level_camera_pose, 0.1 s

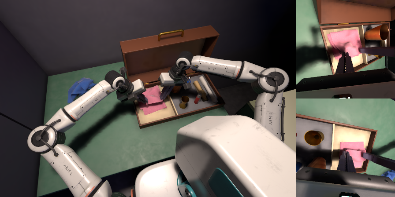R 76 687 438, -28 96 -7, -93 -29 -24, 3. L -21 686 413, 43 89 17, 87 -46 20, 3. Base. Camera 1584, 0 85 53, 100 1 0
R519672360472596493407471476003 L495671353543589517587454520003 B500500500

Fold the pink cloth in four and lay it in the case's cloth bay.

R520677356479597486406476477005 L496676350549587509584450522006
